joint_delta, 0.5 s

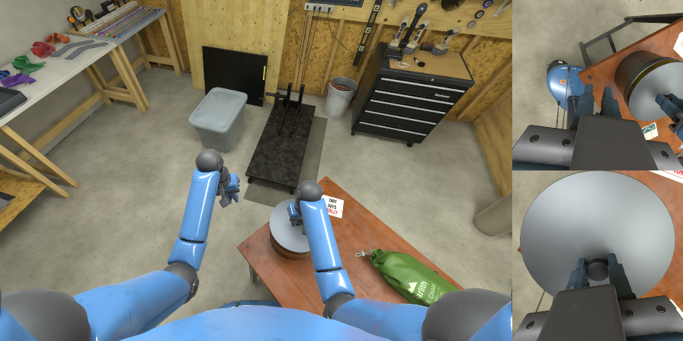R joints -8 2 102 0 -103 1, 441 -162 175, 0 0 -100, 13 -99 0, 31. L joints -11 13 103 13 -113 20, 493 85 266, 1 -21 -98, 6 -98 21, 15. Torso joints 831. Base. Head 0 54. Camera 104 0 975, 59 0 -81, 0 -100 0

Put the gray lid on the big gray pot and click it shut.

R500499458500543500470 L500500499500500500500 B500500500
